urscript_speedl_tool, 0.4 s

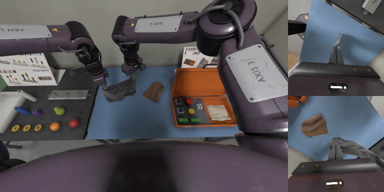R -59 471 413, 1 100 0, -69 0 -72, 2. L -219 470 349, 0 100 0, -37 0 93, 2. Base. Head -3 58. Camera 729, 0 85 52, 100 0 0

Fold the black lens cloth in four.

speedl(in_tool([-0.085, -0.026, 0.022, 0.00, -0.01, -0.05]), a=5) # right
rq_move(248) # right
speedl(in_tool([0.021, 0.151, 0.023, 0.01, 0.02, 0.38]), a=5) # left
rq_move(247) # left
set_base([0.000, 0.000, 0.000])
set_head([0.00, 0.00])
